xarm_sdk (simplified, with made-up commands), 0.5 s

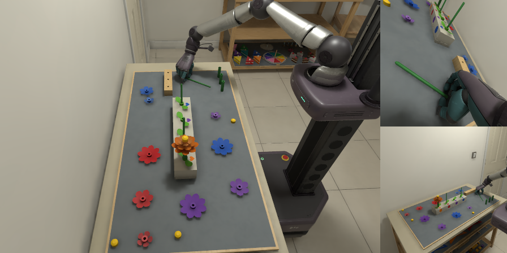R 575 -321 5, 0 0 -100, 56 83 0, 9, tips 17 30 106, 18 64 107, 6 43 74, -10 40 66, -21 39 60. Base. Camera 646 812 819, -6 -69 -72, -100 6 2
arm.set_servo_cartesian([574.8, -321.1, 4.7, 179.9, 0.0, 146.1])
arm.set_gripper_position(78)
arm.move_thumb(17.4, 30.0, 106.5)
arm.move_index(17.7, 64.2, 107.5)
arm.move_middle(6.1, 43.3, 74.3)
arm.move_ring(-9.7, 40.3, 66.0)
arm.move_little(-21.5, 38.7, 59.5)
base.move(0.0, 0.0, 0.0)

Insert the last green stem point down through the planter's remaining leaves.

arm.set_servo_cartesian([574.8, -321.1, 4.5, 179.9, 0.0, 146.1])
arm.set_gripper_position(2)
arm.move_thumb(17.4, 34.9, 106.6)
arm.move_index(18.6, 56.1, 107.9)
arm.move_middle(6.5, 43.2, 74.4)
arm.move_ring(-9.7, 40.3, 66.1)
arm.move_little(-21.3, 38.7, 59.6)
base.move(-0.1, 0.1, 0.0)
